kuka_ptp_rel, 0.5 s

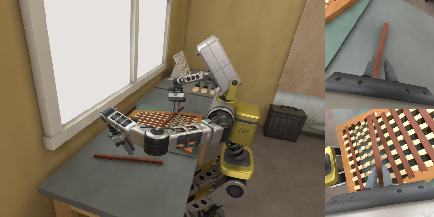R joints 117 71 -118 122 -55 65 -38, 337 -182 81, -11 54 -83, 97 -13 -22, 15. L joints 93 50 -95 78 -66 109 -133, 420 292 62, -48 -14 -87, -27 96 0, 25. Torso joints 328. Base. Camera 73 1024 670, 25 -87 -42, -95 -31 8

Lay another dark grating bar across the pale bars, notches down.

R: PTP_REL {A1 -4.78, A2 -13.81, A3 1.00, A4 -3.18, A5 3.15, A6 -5.59, A7 -1.91}
R: GRIP(0.0)
